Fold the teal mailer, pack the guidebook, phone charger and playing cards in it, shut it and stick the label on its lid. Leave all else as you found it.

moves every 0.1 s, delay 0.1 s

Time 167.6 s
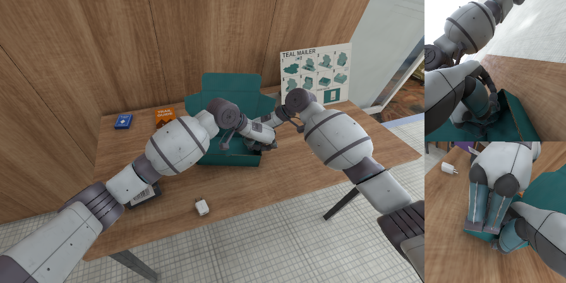C548 R548657382500600501401500514008t520543653i529570654m506573654e615616281 L547646368520595523402519510000t524452630i528434633m509445588e422625300 E502548

Ri500498499
Rt502505499
Rt502505499
hold
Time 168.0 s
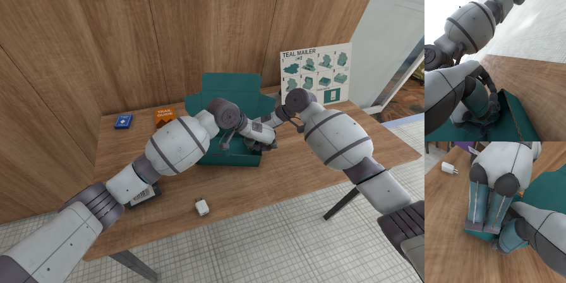C548 R548657382500600501401500514008t521543653i529569654m506573654e615616280 L547646367520595523402518510000t524452630i529434633m509445588e422625300 E502548

L500527499
L500529499
L500530499
L500531499
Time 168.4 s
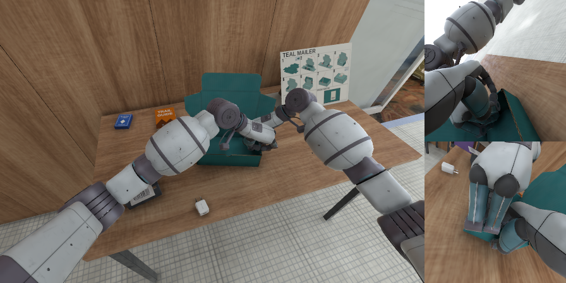C548 R548657382500600501401500514008t521543653i529569654m506573654e615616281 L547646368520595523402519510000t524452630i529434632m509445588e422625300 E502548

L500532499
hold
hold
hold
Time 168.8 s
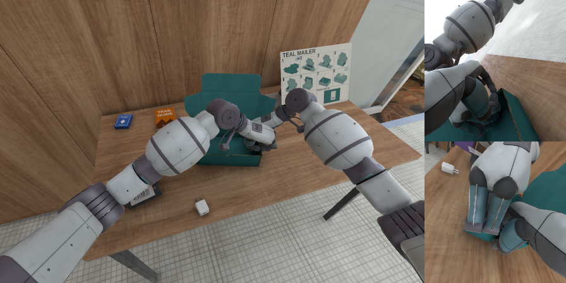C548 R548657382500600501401500514008t521543653i529569654m506573654e615616281 L547647368520595523402518510000t524453631i529435631m509445588e422626300 E502548

Rt503506499
hold
L500531499
Rt503506498 L500532499
L499533500
hold
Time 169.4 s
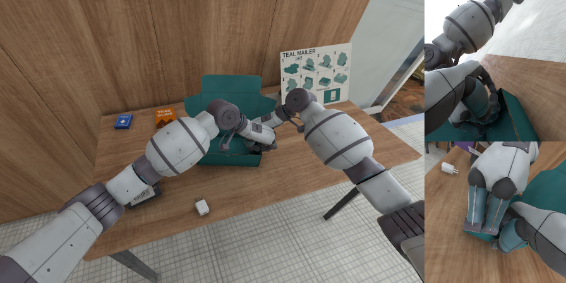C548 R548657382500600501401500514008t521543653i529569654m506573654e615616281 L547647368521595523402519510000t524453631i529436630m509445588e422626300 E502548

Ri500499500 L500533500
hold
hold
hold
Rt502504499 L500519500
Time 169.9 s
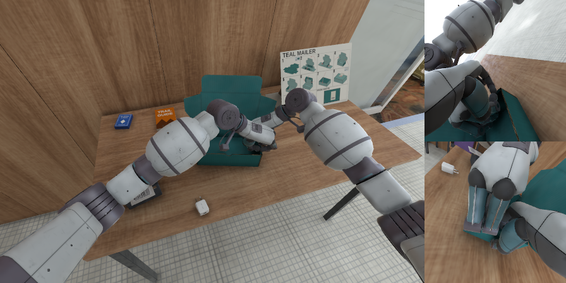C548 R548657382500600501401500514008t521543653i529569654m506573654e615616281 L547647368521595522402519510000t524453631i529436629m509445588e422626300 E502548

Rt501501500i500499500 L499504500
Rt500499500i500501500 L493487500
Rm500501500 L484472501t501495499i499501502
Rt499499500i500501500m500502500 L468466502t501494498i500502499
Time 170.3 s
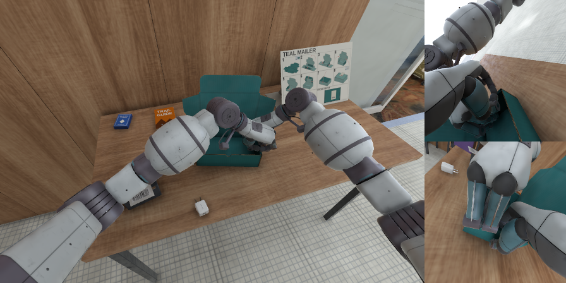C549 R547657381500600500401500514008t522543653i529569654m506573654e615616280 L546646366519596522402517510000t524453633i529437633m509445588e421625300 E502548

R499499499t500499500i500501500m500502500 L456475501501500501500
R500500499t500497500i500503500m500504500 L465491500i500503499
Rt500493500i500509500m500507500 Lt501494497i500504498m500500499
R501502500t500491500i500512500m500509500 Lt502493497
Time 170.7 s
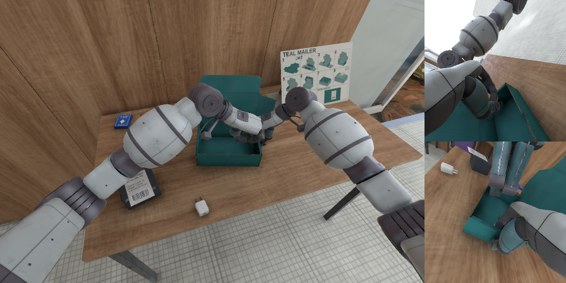C549 R548656381500600501401500514013t521540653i529571654m506576654e615616280 L532634367518595524402516510000t524452633i528437634m509445588e410620300 E502548

Rt500493500m500506500 Lm500500498
Lt501498499i500500501m500500496
Lt500499499i500499501
R499499500m500500501 L499500500
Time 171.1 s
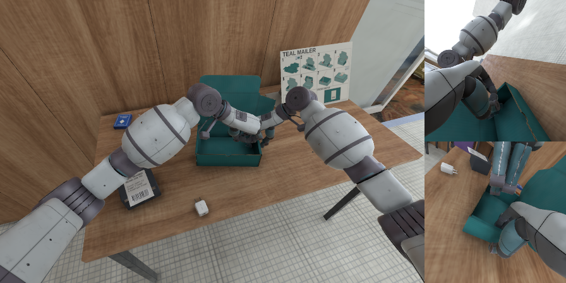C549 R547656381500600501401500514030t521532653i529583654m506584654e615616280 L531634367518595524402516510000t524452633i528437634m509445587e410620299 E502548

R500490499 L485498500
R500478499 L464495501499499502500m500500501
R501463498 L447494501499498503500
R500451499 L444493501500499503500
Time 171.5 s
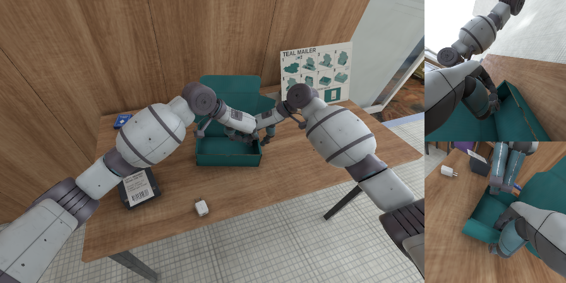C549 R547651381500600501401500514031t521532653i529583654m506584655e615614280 L525633367517596523402515510000t523452633i528435635m509445584e405619298 E502548

R506452499 L448495502500499503500
R512462499499500500500 L457496502499499503500t501498499
R513479499 L472499502
L488500501
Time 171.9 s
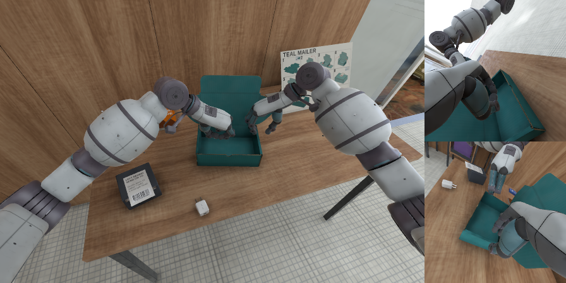C549 R550633381500600501401500514031t521532653i529583654m506584655e620608283 L505630368513596524401512508000t523452633i528435635m509445585e391615294 E502548

L498502500500501501500
R500502501
hold
hold
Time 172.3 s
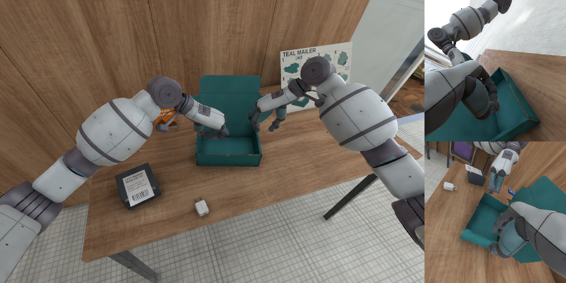C549 R551631381500600500401500514031t521532653i529583654m506584655e620607283 L501630368512596524401510509000t523452633i528435635m509445585e389614293 E502548

hold
R501501499
R501501498 L501501499
hold
R500501499 Li500501500
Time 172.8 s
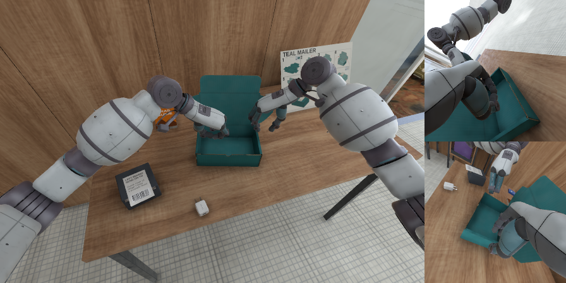C549 R552631380500600500401500514031t521532653i529583654m506584655e620607283 L501630368512596524401510509000t523452633i528435635m509445585e389614293 E502548

hold
hold
Lt501500501i499497502m500500501
Lt500513512i497476510m499498512
Lt496551519i497441510m497474543
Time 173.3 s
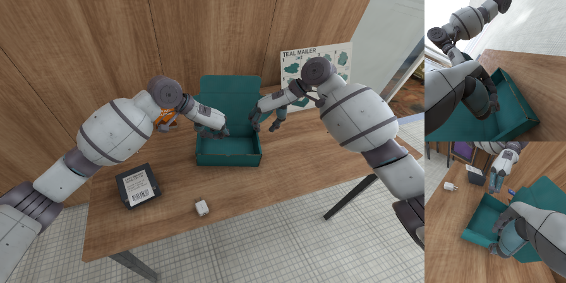C549 R552631380500600500401500514031t521532653i529583654m506584655e620607283 L501630368512596524401510509000t524453634i528434636m509445586e389614293 E502548

Lt497577505i500426500m496426553
Lt498575485i505432486m498399531
Lt499543482
Lt500520485i503481490
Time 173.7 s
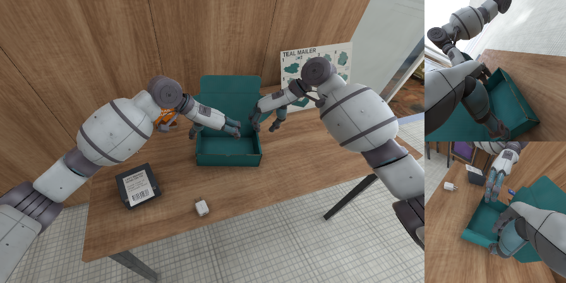C549 R552631380500600500401500514031t521532653i529583654m506584655e620607283 L501630368512596524401510509119t521529642i528351637m505363641e389614293 E502548

Lm500488494
Lt501504495
Lt501501498
R508498497500502500500 L492501501499496500500t501495504i500504504m500504504
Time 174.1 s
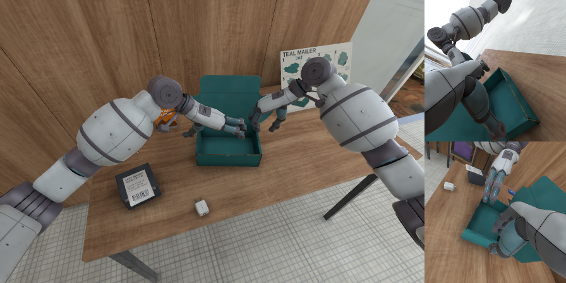C549 R552631380500600500401500514031t521532653i529583654m506584655e620607283 L501630368512596524401510509119t521544631i530341631m506340632e389614293 E502548

R523493492500506500500 L477502503498489499500i500506505m500505505
R539487487500510500500 L464502504498483498500t500495504m500505505
R549484484500512500500 L460502504498481498500t500494504i500505503m500503501
R550483483500512500500 L460502504497480499500t500499500i500500501m500501501
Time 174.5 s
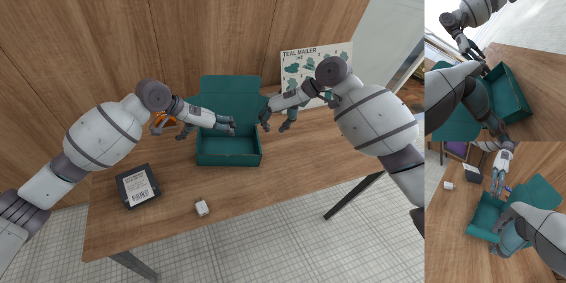C549 R562627377500600500403500524031t521532653i529583654m506584655e626606278 L491631369510597523401512492119t521539634i529346636m506345636e383614288 E502548

R546486485499511500500 L460502505497480499500t500497502i500502501m500502501
R533490490499508500500 L460503505497481499500t500492505i500506503m500504502
R516496496 L460503505498481498500t500501499i501499499m500500501
R504500499500501500500 L459503506498481498500i501497499m500498500
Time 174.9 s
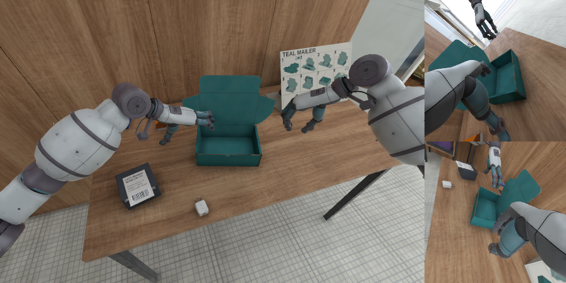C549 R578622371500600500407500537031t521532653i529583654m506584655e637603267 L475632372505598521407513465119t522533638i529350638m506348638e372614279 E502548

L459503506497481499500
L462502508497481499500m500499499
L465502509497481499500t500501500
L468502512497481499500
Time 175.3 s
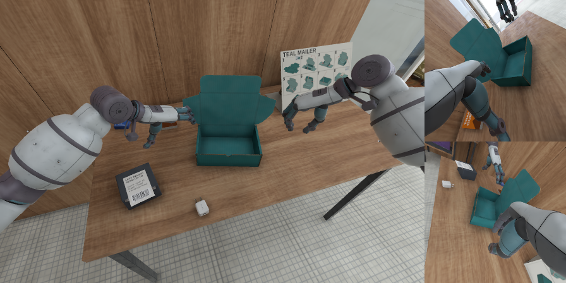C549 R579622371500600500407500537031t521532653i529583654m506584655e639603265 L461632374503598518418513444119t521538635i530346636m506345637e365613270 E502548

L470501516498481499500
L474501521498481499500
L478502525497481499500
L482501529497481499500
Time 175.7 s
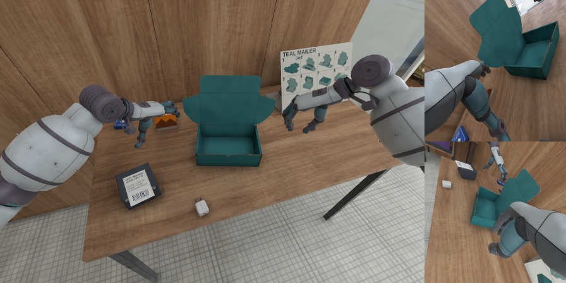C549 R579622371500600500407500537031t521532653i529583654m506584655e638603266 L447633381500599514439511421119t522538635i530346636m506345637e363613268 E502548

L485501532498480499500
L489500535498480500500
L492499538498481500500
L494499541498481499500
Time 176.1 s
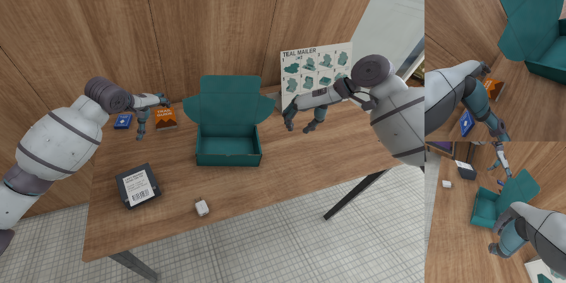C549 R579622371500600500407500537031t521532653i529583654m506584655e638603266 L441634394499600509464508407119t522538635i530346636m506345637e370615274 E502548

L494499542498481499500
L494499542498481499500
L494499542498481500500
L494500542498481500500
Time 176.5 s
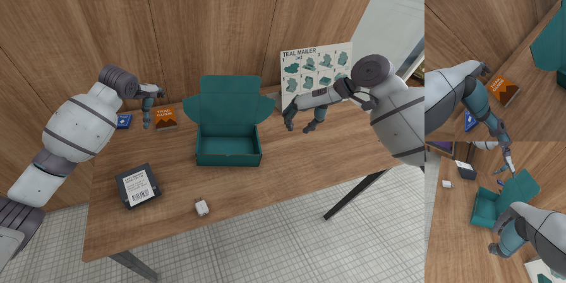C549 R579622371500600500407500537031t521532653i529583654m506584655e638603266 L439633408499600505486505401119t522538635i530346636m506345637e381616285 E502548

L494500542498481500500
R500500500 L495505541498481500500
L495514538498482500500
L497523529499487500500
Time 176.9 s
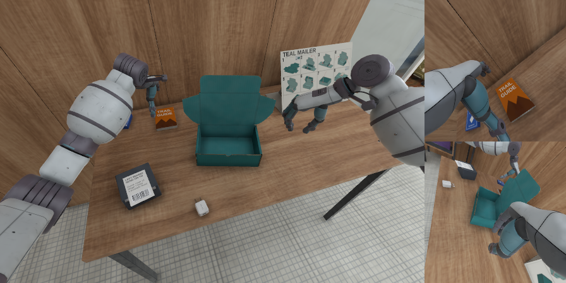C549 R579622371500600500407500537031t521532653i529583654m506584655e638603266 L436635427500600500517500401119t522538635i530346636m506345637e394613298 E502548

L498529516
L500525505501498501500
L500514500
hold
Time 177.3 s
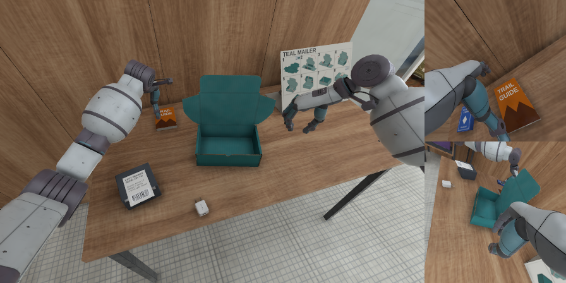C549 R579622371500600500407500537031t521532653i529583654m506584655e638603265 L435645432500600499526499403119t522538635i530346636m506345637e402613302 E502548

hold
L501501500
hold
hold
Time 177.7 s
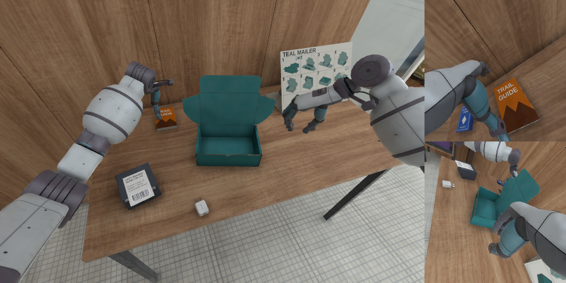C549 R579622371500600500407500537031t521532653i529583654m506584655e638603265 L435645432500600500526500403119t522538635i530346636m506345637e402614302 E502548

hold
R500499500
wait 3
L509509503
L518520505e511503503
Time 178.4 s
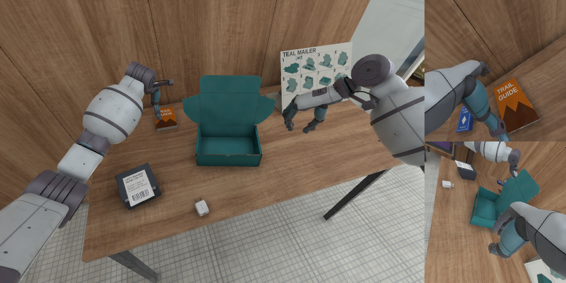C549 R579622371500600500407500537031t521532653i529583654m506584655e638602266 L435645432500600500526500403119t522538635i530346636m506345637e402614302 E502548

L521531505
L514532504
L508528502
L502521500
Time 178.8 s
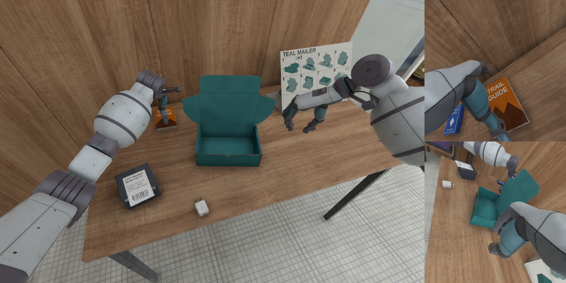C549 R579622371500600500407500537031t521532653i529583654m506584655e638602265 L441656434500600499526499403119t521538635i530346636m506345637e407616302 E502548

L499516500
L499514500
L501508500
L501503500
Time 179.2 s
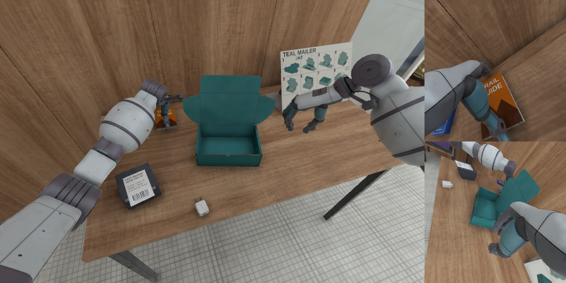C549 R579622371500600500407500537031t521532653i529583654m506584655e638602266 L442663434500600499526500403119t521538635i530346636m506345637e409618301 E502548

hold
hold
hold
Lt500497504i500504503m500503503
Lt500493506i500507506m500507506
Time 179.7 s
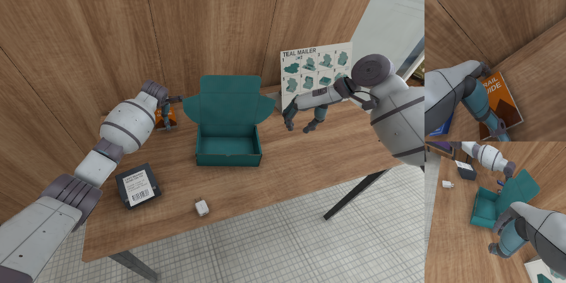C549 R579622371500600500407500537031t521532653i529583654m506584655e638602266 L442664434500600500526500403119t521538635i530346636m506345637e409618301 E502548

Lt500490508i500510508m500510508
Lt500490507i500511509m500511509
Lt500501501i500512508m500511508
Lt500507494i500512507m500512507
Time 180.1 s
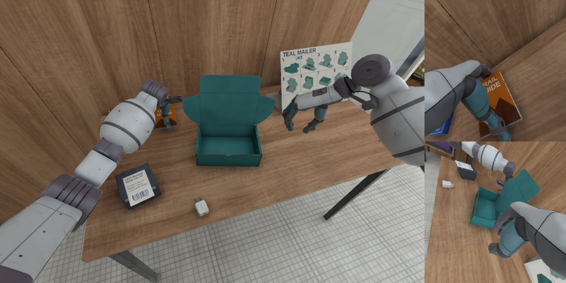C549 R579622371500600500407500537031t521532653i529583654m506584655e638602266 L442664434500600500526500403119t521529643i530357646m506355646e409618301 E502548

Lt500506495i500503501m500504501
Lt500498500i499503500
Lt500490506i499505501m500503499
Lt500488507i499508503m500506501
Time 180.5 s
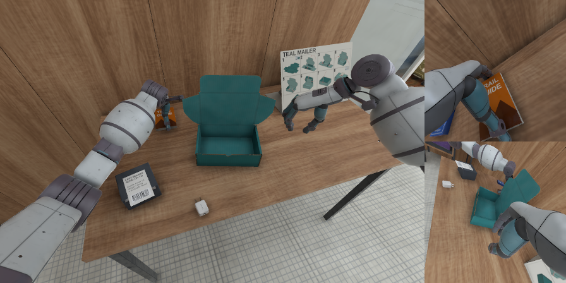C549 R579622371500600500407500537031t521532653i529583654m506584655e638603266 L442663434499600501526501403119t522534641i530363648m506358648e409618301 E502548

Lt500492504i500507503
R500500501 Lt500490504i500513506m500509504
L500499500t500489503i500516506m500509504
L500494499i500517506m500510504
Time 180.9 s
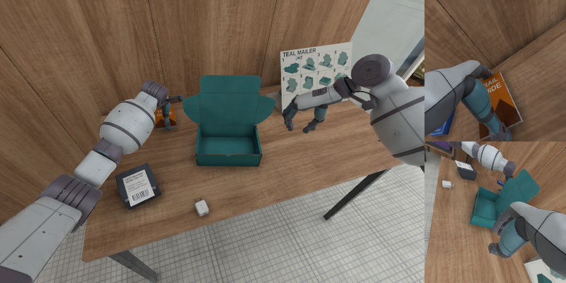C549 R579622371500600500407500537031t521532653i529583654m506584655e638602266 L442663434499600501526501403119t522528644i530361649m506361649e409618301 E502548

L500485499t499491503
L500472500i500516505
L500464501t497492502
L500462500
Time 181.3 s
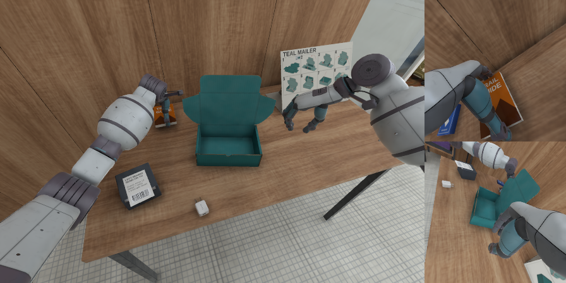C549 R579622371500600500407500537031t521532653i529583654m506584655e638602266 L442656434500600500526500403119t523527645i530361649m506361650e408617301 E502548

L499471499e494489506
L500485500
Lt496494502
L501500500
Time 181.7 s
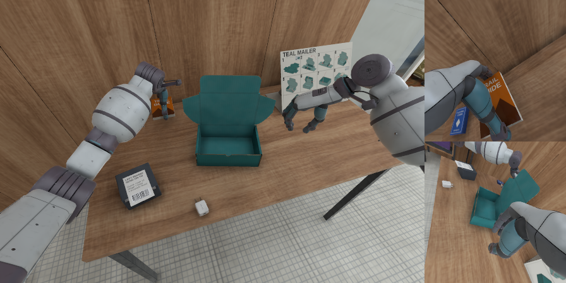C549 R579622371500600500407500537031t521532653i529583654m506584655e638602266 L442647434500600500526500403119t523526645i530361649m506361650e406613304 E502548

L500499500
Li500518506
hold
L500493500
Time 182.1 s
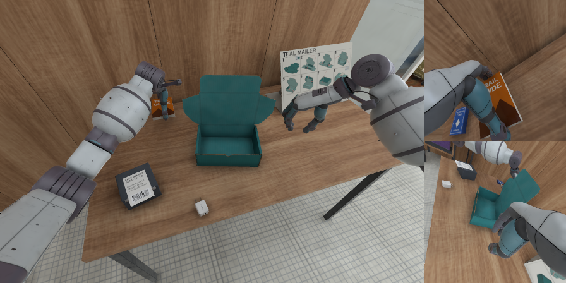C549 R579622371500600500407500537031t521532653i529583654m506584655e638602266 L442646434500600500526500403119t521527645i530361649m506361650e406613304 E502548

L500480500
L500469491500504500500
L501467475500509500500
L501476459500515500500
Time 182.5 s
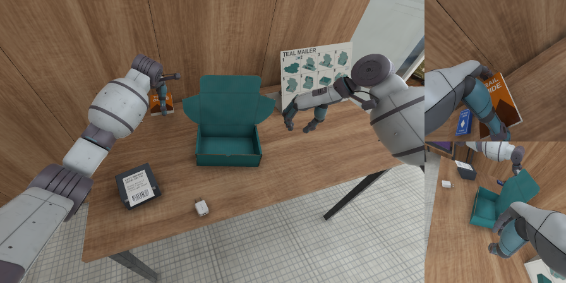C549 R579622371500600500407500537031t521532653i529583654m506584655e638602265 L442638432500600500522500403119t521527645i531361649m506362651e405612304 E502548

L501487451500518500500t498494501
L501497447499520500500e461510466
L502501447498520500500e462507465
L503501447498520500500e463505465
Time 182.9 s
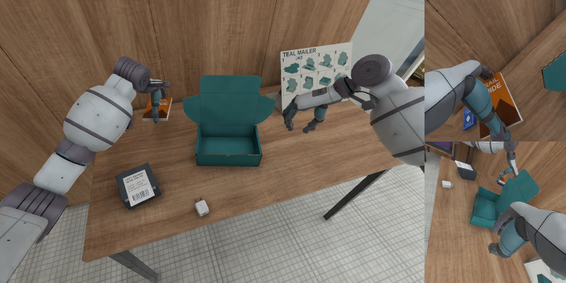C549 R579622371500600500407500537031t521532653i529583654m506584655e638603266 L443633413499600501498501400119t522526645i531361649m506361651e392616294 E502548

L503501447499520499500
L504501448499521499500
L507500452498521499500
L513500459498520500500
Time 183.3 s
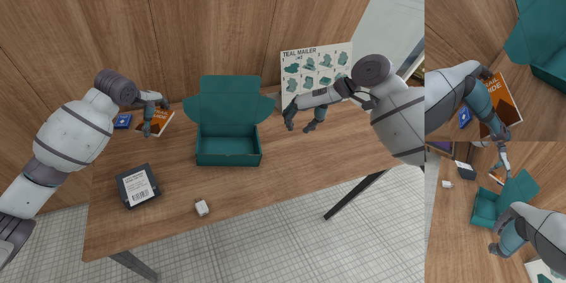C549 R579622371500600500407500537031t521532653i529583654m506584655e638603266 L444633392500600501470501405119t522526645i531361649m506361651e377617280 E502548

L520502466498520500500i499519506
L527501474499520500500
L533500482499520499500
L540500489499520499500
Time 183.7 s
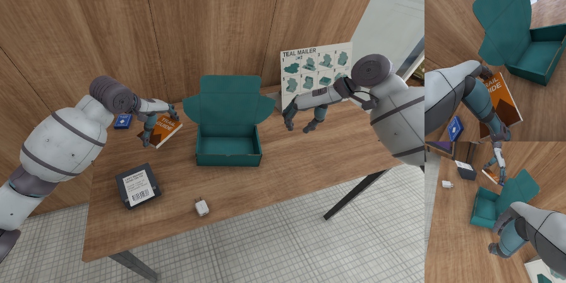C549 R579622371500600500407500537031t521532653i529583654m506584655e638602266 L452633379499600501445500417119t522526645i530361649m506361651e372617274 E502548

L546500496499521500500
L550500501499521500500
L552500505499520500500
L553499505500519500500
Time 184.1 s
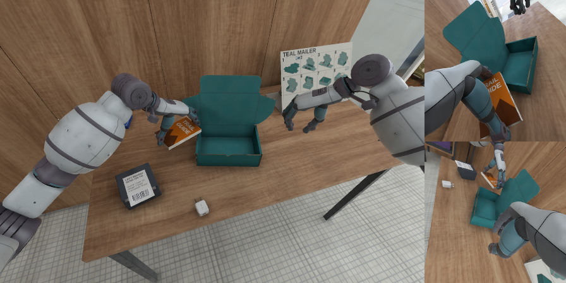C549 R579622371500600500407500537031t521532653i529583654m506584655e638602266 L471633378499600500423499436119t522526645i530361649m506361651e379617282 E502548

L553499505500520500500
L553499504500520499500
L553499504500520499500
L553501504500519500500
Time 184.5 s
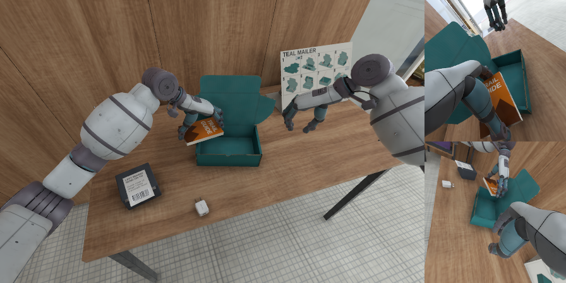C549 R579622371500600500407500537031t521532653i529583654m506584655e638602266 L493633380500600500409500460119t522526645i530361649m506361651e394616294 E502548

L552502505500519500500
L547514505500518500500
L537530504500514499500
L523543502500509499500
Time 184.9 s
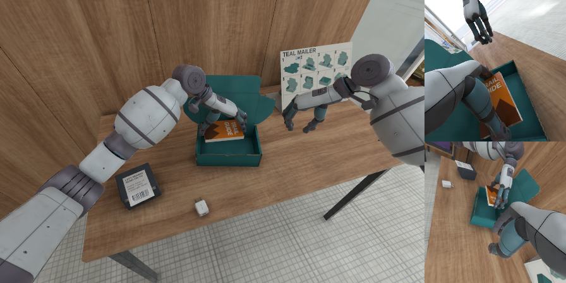C549 R579622371500600500407500537031t521532653i529583654m506584655e638602266 L512637381499600500401499485119t522526645i530361649m506361651e410614305 E502548

L510547500
L502540500501501500500
L499530500
L499519500
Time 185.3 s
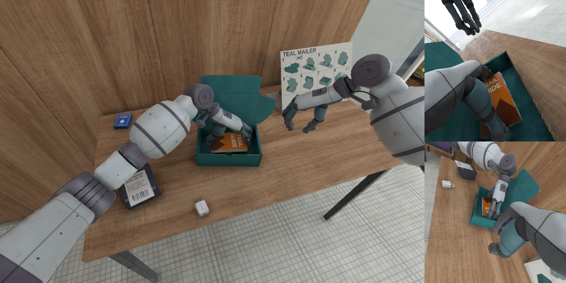C549 R579622371500600500407500537031t521532653i529583654m506584655e638602266 L517654381500600499400500491119t522526645i530361649m506361651e417619303 E502548

L500515500
L500514500
L500514500
L499511500
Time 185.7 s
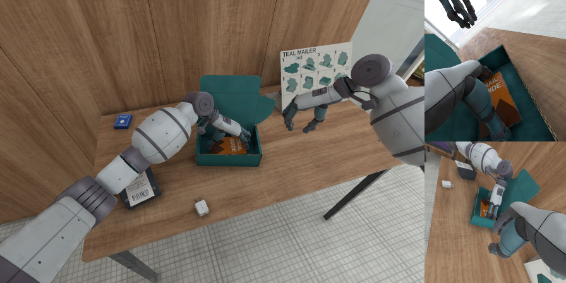C549 R579622371500600500407500537031t521532653i529583654m506584655e638602266 L517661382500600500400500490119t522526645i530361649m506361650e417621301 E502548

hold
hold
L500506500
hold
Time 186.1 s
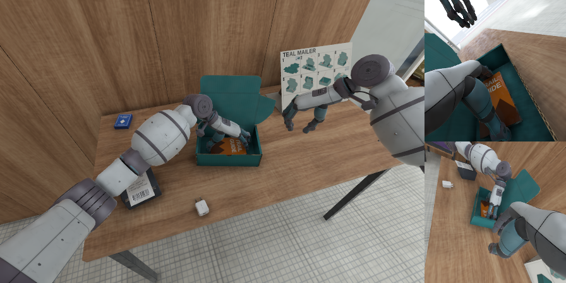C549 R579622372500600500407500537031t521532653i529583654m506584655e638603266 L517662382502600501400502490119t522526645i530361649m506361650e417623300 E502548

Lt499496502i500515505m500506502
Lt499499501i500505502m500502501
Lt500500499i500499500m500499500
Lt499500499i500499499m500499499
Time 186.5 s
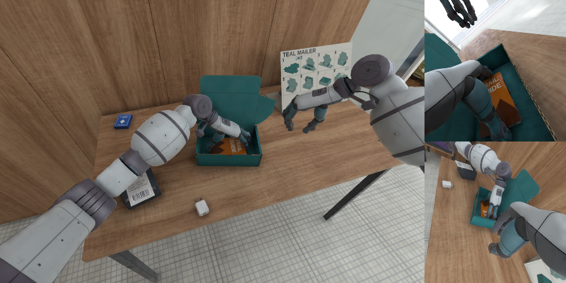C549 R579622372500600500407500537031t521532653i529583654m506584655e638603266 L517662382503600501401503490119t522528644i530360649m506361650e417623300 E502548

Lt498500499i500499499m500499499
Lt500501499m500499499
Lt498503498i500498498m500497498
Lt499506496i500494494m500492494
